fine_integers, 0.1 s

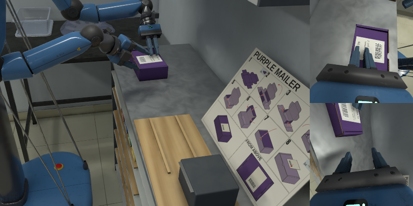R 470 -95 137, 78 28 -55, 57 2 82, 60. L 570 88 78, 5 -71 -70, -100 -3 -4, 15. Base. Camera 248 -1126 637, 22 81 -55, 97 -24 4
46992,-9480,13728,15580,18484,11223,5996,57018,8831,7770,17810,-17593,7929,1543,0,0,0

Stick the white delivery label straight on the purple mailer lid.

47122,-9475,13636,15592,18494,11214,5996,56932,8839,7948,17879,-17590,7841,1563,-26,-3,-1
